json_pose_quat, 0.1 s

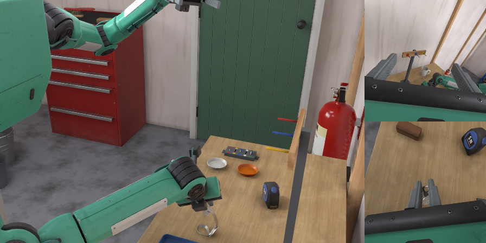R 581 175 910, 6 63 -77, 92 27 29, 12. L 458 433 1386, 72 -69 -7, -68 -72 15, 110. Camera 820 -635 1563, -32 84 -44, 93 36 1
{"right": {"position": [0.581, 0.175, 0.910], "rotation": [0.162, -0.527, -0.780, -0.294], "gripper": 0.012}, "left": {"position": [0.458, 0.433, 1.386], "rotation": [0.301, 0.697, -0.222, 0.612], "gripper": 0.110}}

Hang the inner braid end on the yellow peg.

{"right": {"position": [0.582, 0.170, 0.931], "rotation": [0.136, -0.521, -0.758, -0.369], "gripper": 0.000}, "left": {"rotation": [0.300, 0.697, -0.222, 0.612]}}
